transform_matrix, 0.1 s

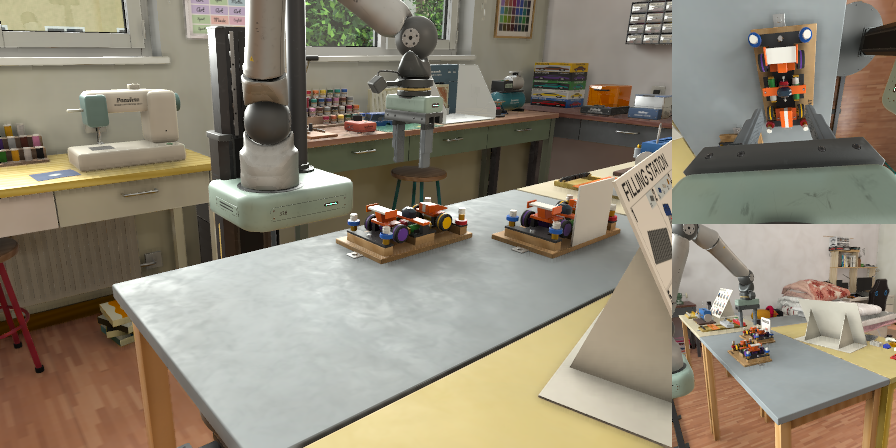R 440 98 173, 0 0 -100, -100 -2 0, 60. Camera 1189 -623 373, -77 56 -31, 58 81 0
matrix: 0.019 -1.000 0.002 0.440 -1.000 -0.019 0.001 0.098 -0.001 -0.002 -1.000 0.173; gripper: 0.060

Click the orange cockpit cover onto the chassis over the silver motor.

done
